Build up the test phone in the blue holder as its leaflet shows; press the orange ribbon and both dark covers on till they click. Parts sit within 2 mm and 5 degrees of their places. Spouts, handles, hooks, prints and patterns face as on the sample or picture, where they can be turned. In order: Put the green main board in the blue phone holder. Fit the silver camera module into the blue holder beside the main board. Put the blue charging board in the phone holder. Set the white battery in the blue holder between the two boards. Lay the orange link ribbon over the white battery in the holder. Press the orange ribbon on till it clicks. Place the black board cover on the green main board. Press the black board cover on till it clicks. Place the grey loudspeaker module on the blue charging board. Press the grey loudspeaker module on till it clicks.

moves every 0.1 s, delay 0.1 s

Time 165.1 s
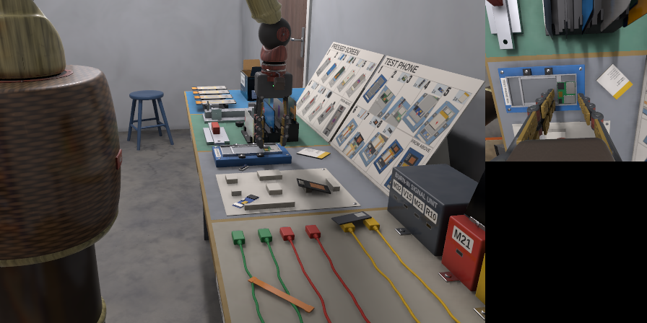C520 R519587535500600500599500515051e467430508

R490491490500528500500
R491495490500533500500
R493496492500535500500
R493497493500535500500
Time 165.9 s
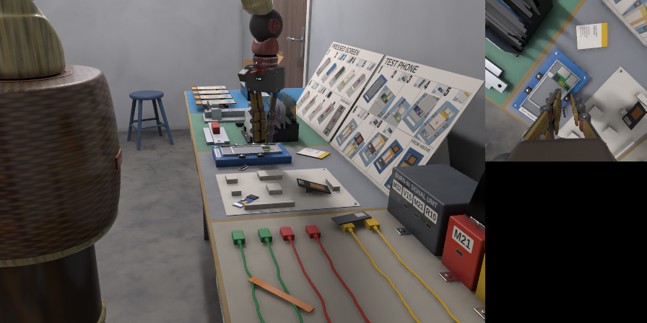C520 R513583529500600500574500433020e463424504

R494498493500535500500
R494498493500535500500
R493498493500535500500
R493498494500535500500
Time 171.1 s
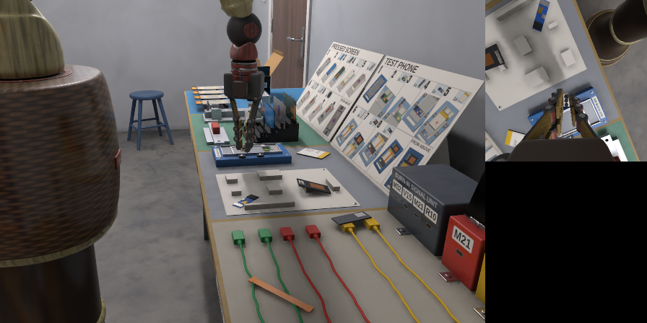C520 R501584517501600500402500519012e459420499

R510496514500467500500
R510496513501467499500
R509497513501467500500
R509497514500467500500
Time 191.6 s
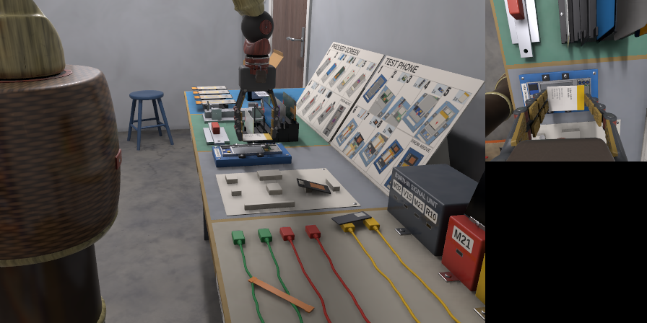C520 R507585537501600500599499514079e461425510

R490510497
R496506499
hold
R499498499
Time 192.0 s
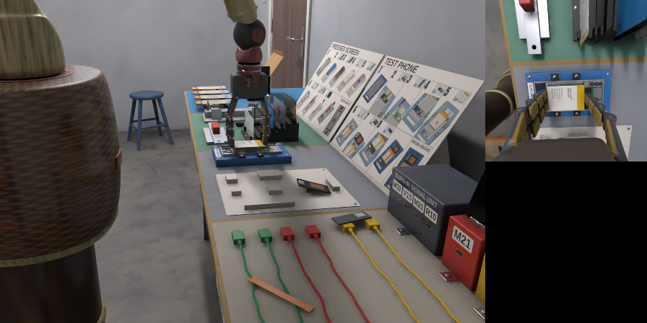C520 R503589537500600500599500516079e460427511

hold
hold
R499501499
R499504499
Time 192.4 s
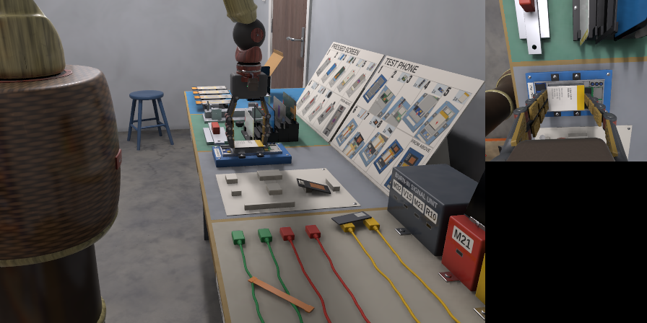C520 R503589536500600500599500516079e460427511

R499506499
R499505499
R499502498
hold
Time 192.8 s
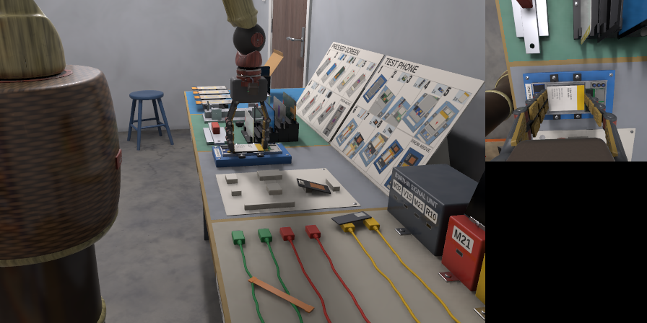C520 R503592536500600500599500516079e461429511

hold
hold
hold
R499499499500500500510
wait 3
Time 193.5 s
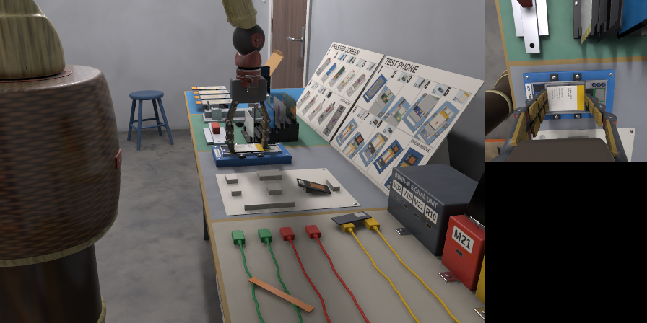C520 R503592536500600500599500516080e461429511

hold
hold
R499497499
R499493499
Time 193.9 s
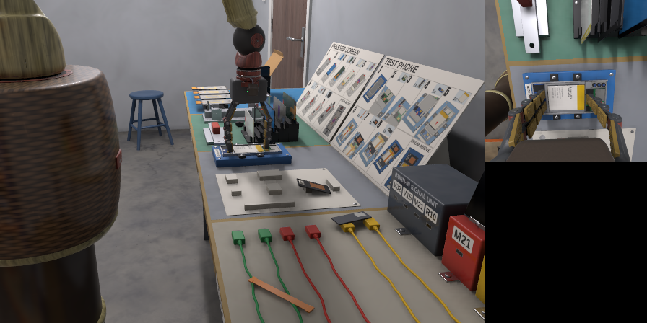C520 R503592536500600500599500516089e461429511

R499490499
R500492499
R499496499
hold
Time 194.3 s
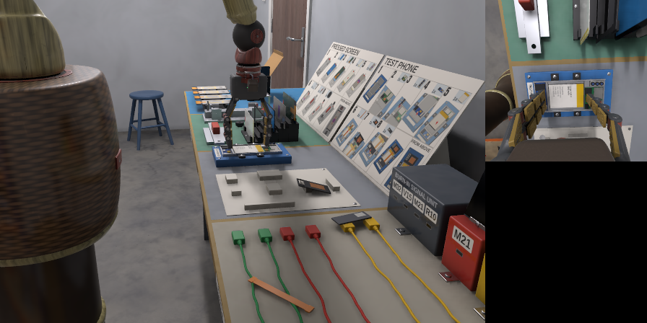C520 R503589536500600500599500516089e460427511

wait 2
R499492496500500500533
R500485491
R501483478500501500500
R501486464499502500500
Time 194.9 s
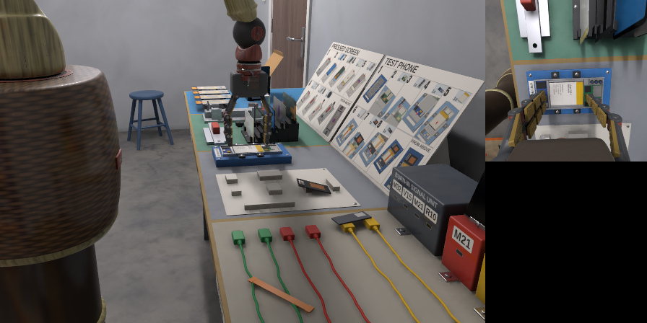C520 R503587535500600500599500516089e459425509

R501491453499503501500
R502494448498504502500
R502497447497506502500
R501499447496508502500
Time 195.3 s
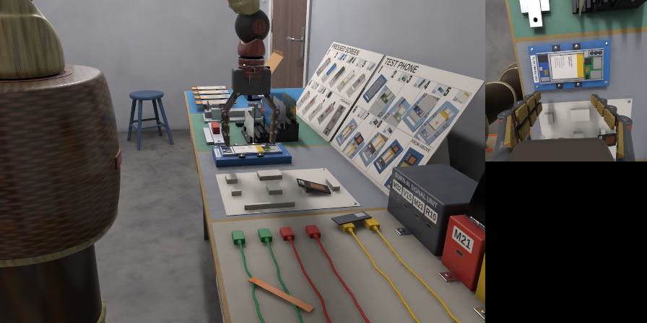C520 R504583517498600499599502512110e460420498

R501499447495508503500
R501498447494509503500
R501498447494509503500
R501499446494509503500
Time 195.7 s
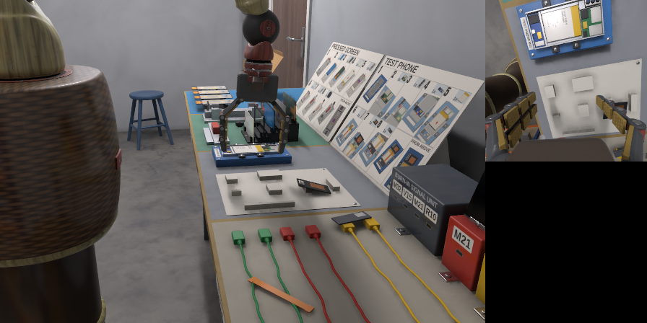C520 R505583494494600494600506500122e464420487

R502499446494509503500
R502499447494509502500
R502499447493509502500
R501499447493509502500
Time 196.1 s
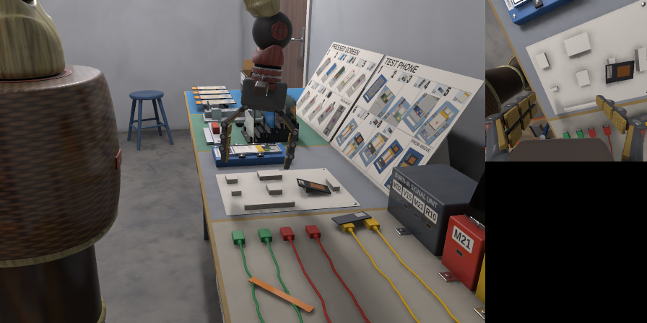C520 R506583471489599488599510486122e467421475

R502499447493509502500
R502498446493509502500
R502498446493508501500
R501499447493508501500
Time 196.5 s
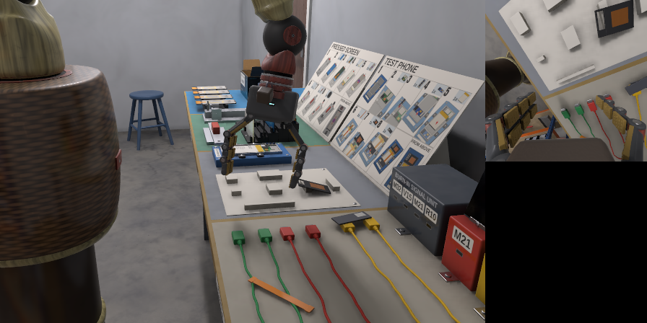C520 R507583449483597482595511472122e469423464

R502499447493509501500
R503498447493509501500
R503498447493508501500
R502498447492508501500
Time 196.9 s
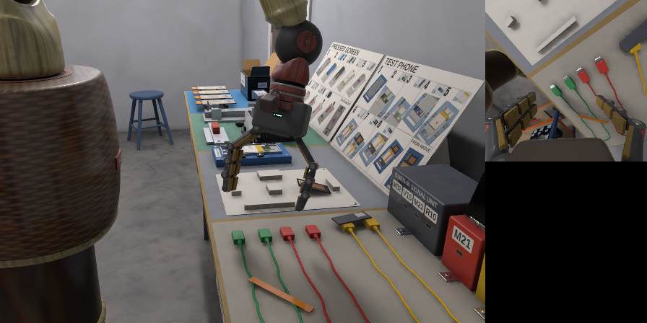C520 R508583426479595476591510459122e471427452

R501499448492508501500
R502499448493507501500
R503502448494506500500
R503505450495505500500
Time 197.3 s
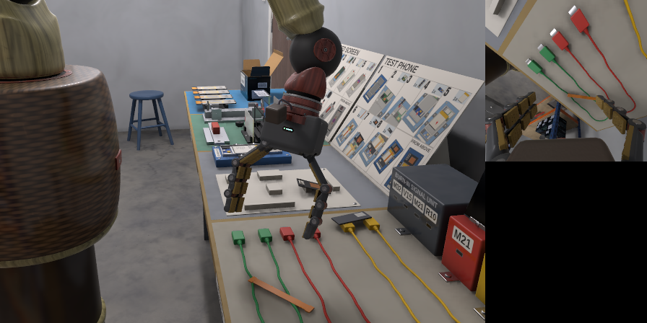C520 R509583403474592471585508448122e472432441

R502511458496503500500
R501515468497501500500
R501517482
R501514494498500499500
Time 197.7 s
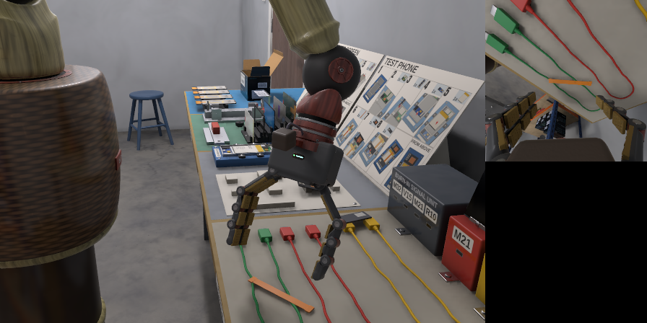C520 R510588385471590468582506444122e474440431

R500508500
hold
hold
hold
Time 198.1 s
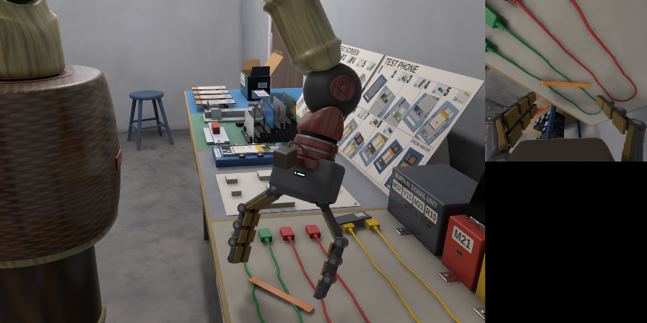C520 R511592383472590467582505443122e475443430

hold
hold
R499499502
R499499503
hold
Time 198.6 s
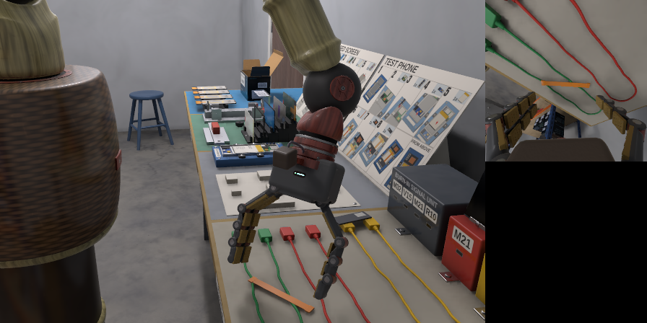C520 R511592383472590467582505443122e475443430

hold
R499498501
hold
R499500501
R499505501
R499510501
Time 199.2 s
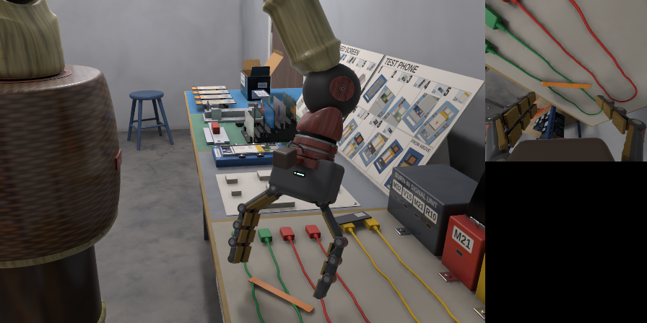C520 R511592383472590467582505443122e475444430

R499513500
R499512500500500500500
R499509501
R499505501
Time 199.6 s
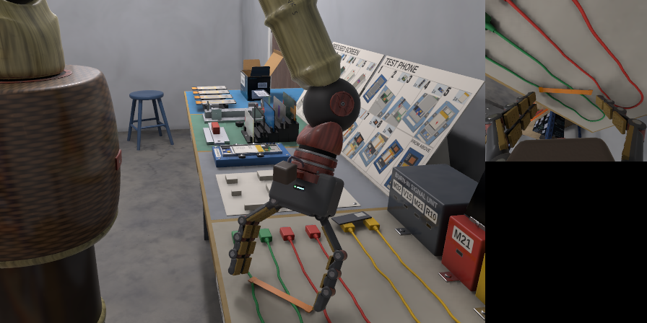C520 R511598383472590467582505443122e477448429

hold
hold
hold
R499498501500500500487
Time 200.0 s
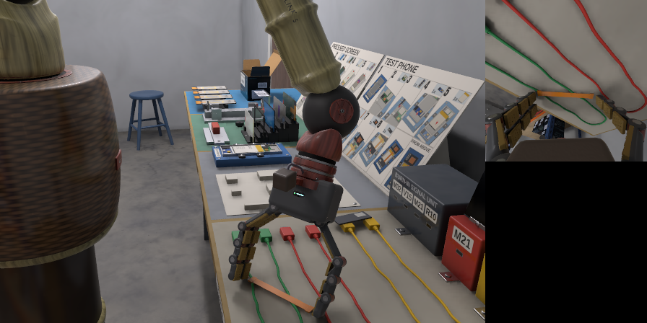C520 R511600383472590467582505443122e477450429

hold
hold
hold
hold
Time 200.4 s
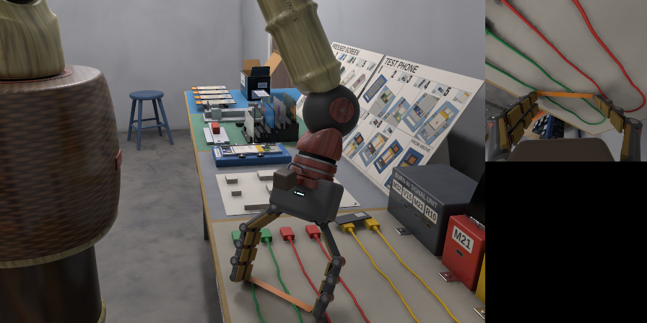C520 R512600383472590467582504443116e477449429

hold
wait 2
R497494501
R497485501
R499470500
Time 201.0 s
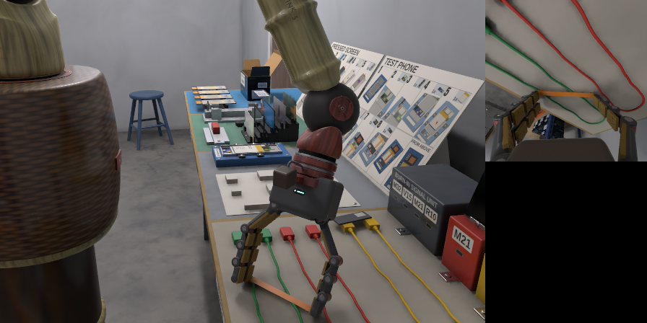C520 R511599383472590467582505443111e477449430

R499461504500499500500
R498465521500497500500
R497476540501496500500
R497487551501494500500
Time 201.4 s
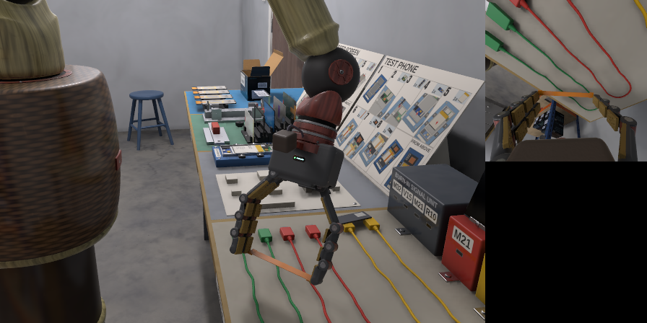C520 R511586386473590467584504445111e473437433

R497494554501493500500
R496498555501491500500
R496499554502490500500
R496499554502490500500
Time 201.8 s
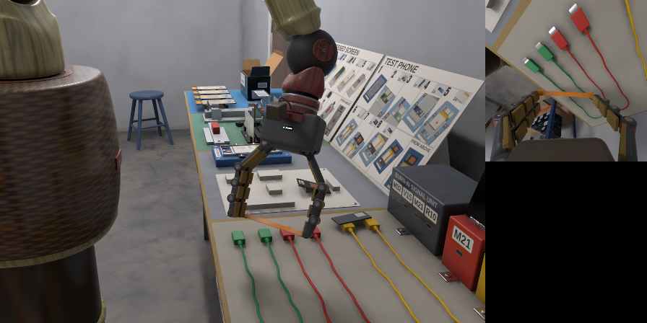C520 R510583409477591464589504455111e472430447

R496498554502490500500
R496499555501489499500
R497499555501489499500
R496499555501490500500
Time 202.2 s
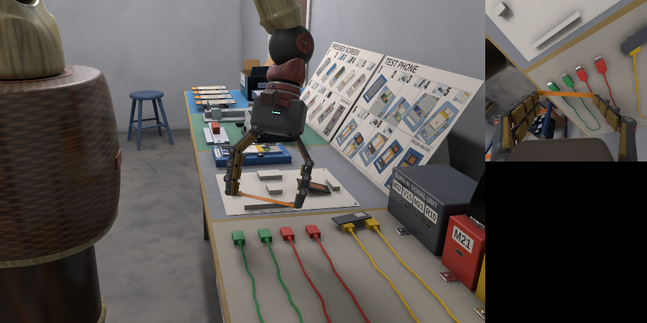C520 R509582432484591463595504469111e470427462

R498499554501490500500
R497500554501490500500
R497499554501489500500
R497498553501489500500
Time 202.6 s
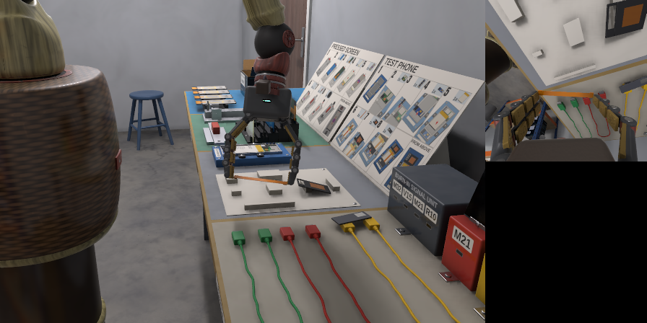C520 R507583456490591460599504484111e468425478

R497499553501490500500
R497500553501490500500
R497499554500490500500
R498499554500489500500
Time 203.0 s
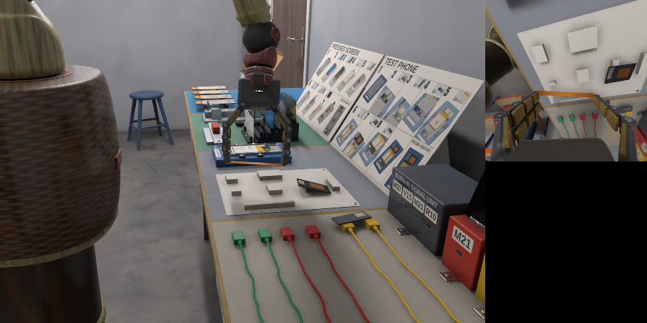C520 R506582479497591459600504500111e464425493

R498499553500489500500
R497499552500490500500
R497499553500491500500
R497500553500493500500
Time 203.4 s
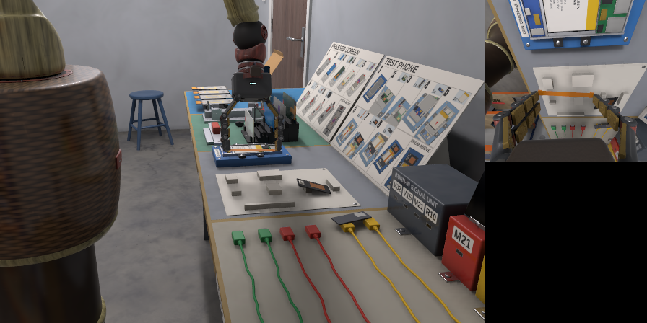C520 R505583503503590457599504516111e460427508

R497502551500495500500
R497505546500497500500
R498509538500498500500
R498513523
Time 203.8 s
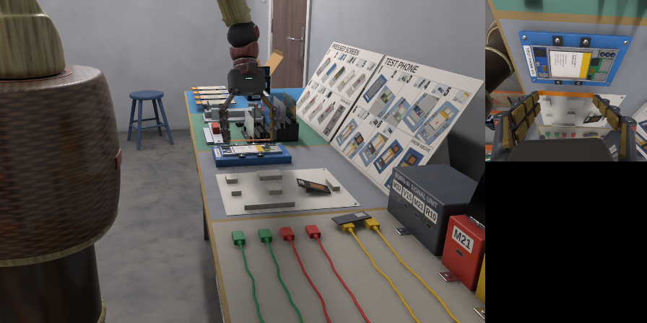C520 R504584525507590457597504524111e456431521

R499513510
R499507501
hold
R499498499501500500500
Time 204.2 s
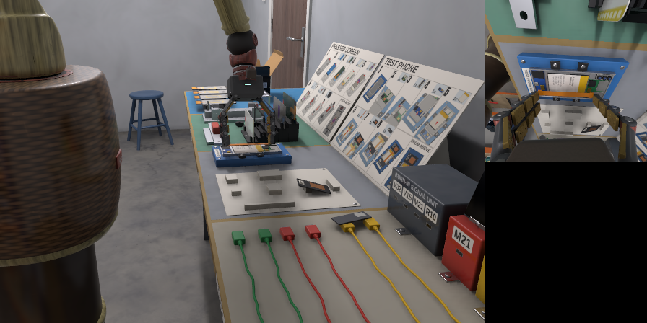C520 R503589532507590456597505525111e457437526

hold
hold
R500502499
R500505498
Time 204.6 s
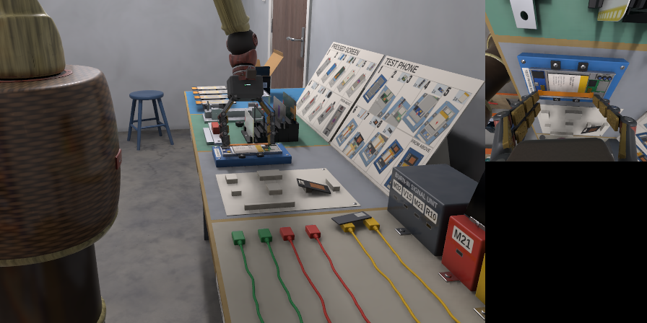C520 R503589532507590457597504525111e457437526

R499506498
R499504499
R498502499
hold
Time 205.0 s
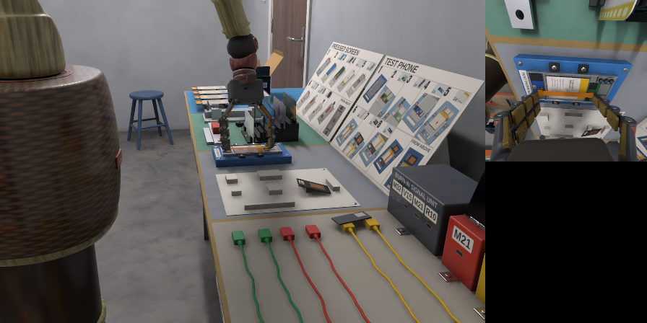C520 R504592532507590457597505525111e458439527

hold
R500498500501500500510
hold
hold
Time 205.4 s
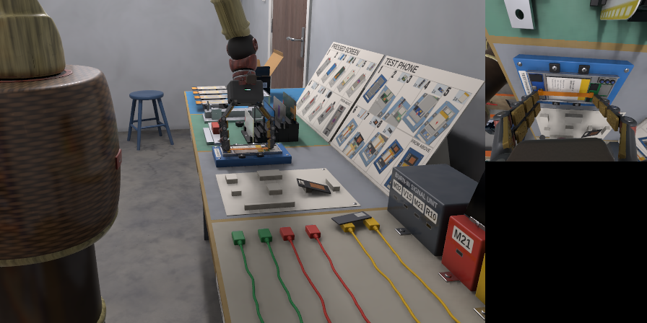C520 R503592532507590457597504525111e458439527

hold
hold
hold
hold
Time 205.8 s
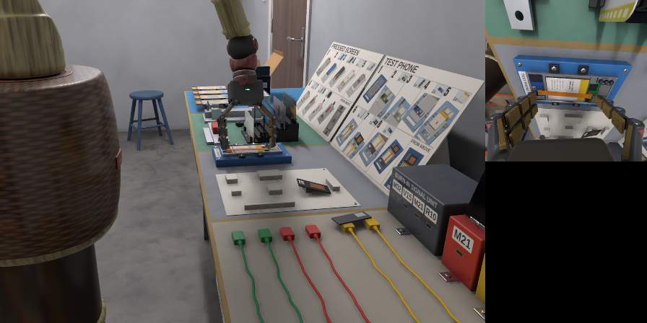C520 R504592532507590457597504525122e458439527

R499495498
R499492498
R499490499
R498491499
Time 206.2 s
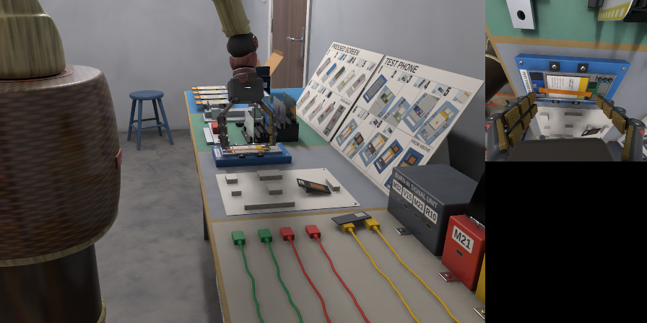C520 R504591532507590458597504525122e458438526

R499494499
hold
hold
hold
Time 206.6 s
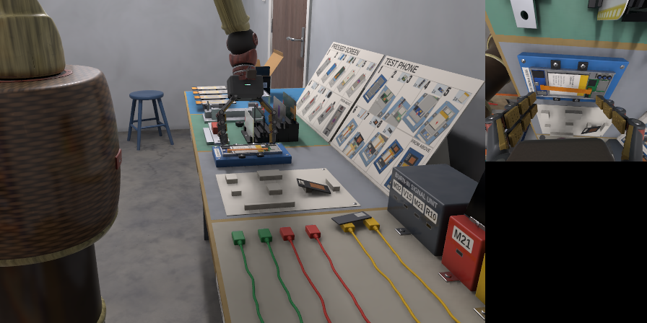C520 R503589532507590458597504525122e457436526

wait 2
R499498498
hold
R499498498
hold
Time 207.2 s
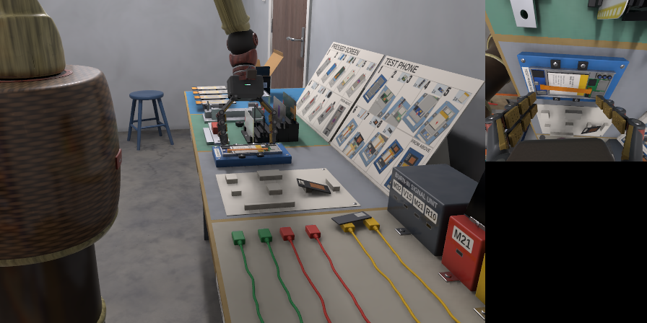C520 R503589531507590458597504525122e457436526

hold
R499498499500500500473
hold
hold
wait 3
